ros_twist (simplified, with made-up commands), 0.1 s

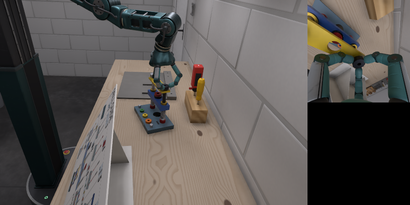R 591 -279 184, 15 -26 -95, 49 -82 30, 27, tips 0 -22 135, 19 11 136, -19 11 136. Base. Camera 500 -1008 547, 6 86 -51, 100 -4 4

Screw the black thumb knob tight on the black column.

twist: {linear: {x: -0.009, y: 0.002, z: 0.002}, angular: {x: 0.00, y: 0.01, z: -2.23}}
gripper: {position: 0.012}
thumb: {thumb_x: 0.000, thumb_y: 0.000, thumb_z: 0.000}
index: {index_x: 0.000, index_y: 0.000, index_z: 0.000}
middle: {middle_x: 0.000, middle_y: 0.000, middle_z: 0.000}
cmd_vel: {linear: {x: 0.000, y: 0.000}, angular: {z: 0.00}}
